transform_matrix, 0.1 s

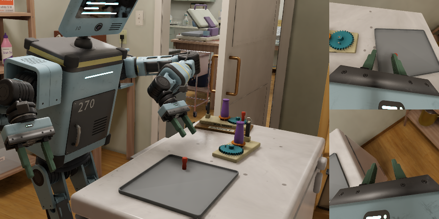R 405 -568 171, 61 -20 -77, -36 -93 -4, 43. L 508 19 120, 74 -22 -64, -28 -96 1, 43. Base. Camera 1053 -1139 563, -47 84 -27, 87 49 4
right matrix: 0.711 -0.356 0.606 0.405 -0.296 -0.934 -0.201 -0.568 0.638 -0.037 -0.769 0.171; gripper: 0.043
left matrix: 0.617 -0.280 0.736 0.508 -0.176 -0.960 -0.218 0.019 0.767 0.005 -0.641 0.120; gripper: 0.043
base: 0.000 0.000 0.000

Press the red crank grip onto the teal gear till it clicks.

right matrix: 0.711 -0.356 0.607 0.405 -0.296 -0.934 -0.201 -0.568 0.638 -0.037 -0.769 0.171
left matrix: 0.598 -0.371 0.711 0.507 -0.227 -0.929 -0.293 -0.017 0.769 0.014 -0.639 0.095
